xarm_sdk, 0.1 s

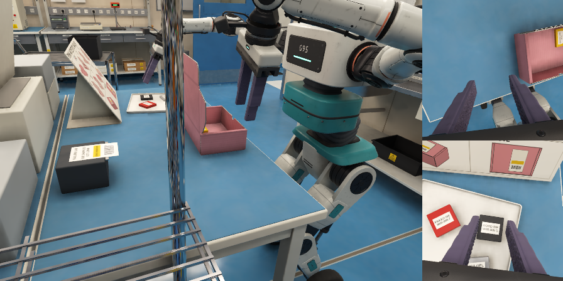R 634 -474 98, 45 -2 -89, -3 -100 1, 46. L 465 252 202, -1 -26 -97, -3 -96 26, 56. Base. Camera 746 837 431, -28 -85 -45, -95 30 3
right.set_servo_cartesian([633.7, -474.1, 97.9, 179.5, -26.8, -1.6])
right.set_gripper_position(305)
left.set_servo_cartesian([464.8, 252.2, 201.7, 164.8, 0.1, -1.6])
left.set_gripper_position(372)
base.move(0.0, 0.0, 0.0)

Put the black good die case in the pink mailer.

right.set_servo_cartesian([634.7, -474.0, 59.9, 179.5, -26.9, -1.7])
right.set_gripper_position(484)
left.set_servo_cartesian([465.2, 251.9, 201.5, 164.8, 0.1, -1.6])
